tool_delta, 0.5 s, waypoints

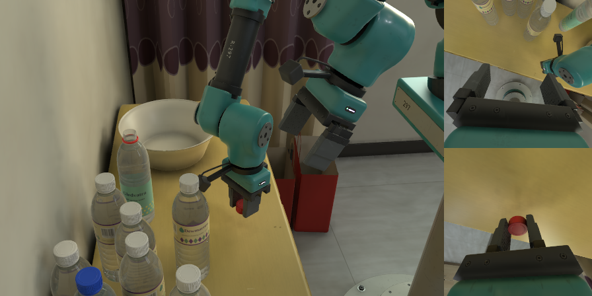R 50 644 743, 0 100 0, -64 0 77, 31. L 129 391 599, -47 87 -14, -25 2 97, 94. Camera 699, 0 56 83, 100 0 0

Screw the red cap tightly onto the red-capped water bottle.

R534556373497495438469 L487562586508524537500
